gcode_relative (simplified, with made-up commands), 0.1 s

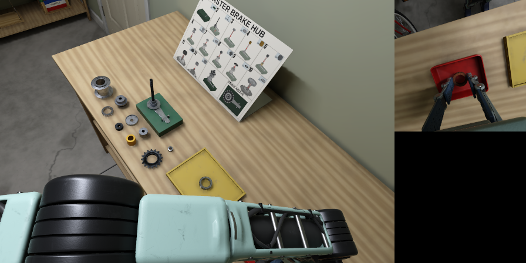R 549 -394 901, 1 1 -100, 2 100 1, 40. Base. Camera 317 -296 1573, 40 37 -84, 77 -64 8

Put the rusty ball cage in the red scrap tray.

G91 G1 X0.0 Y0.5 Z-4.8 A0.0 B0.0 C0.0 S0.6
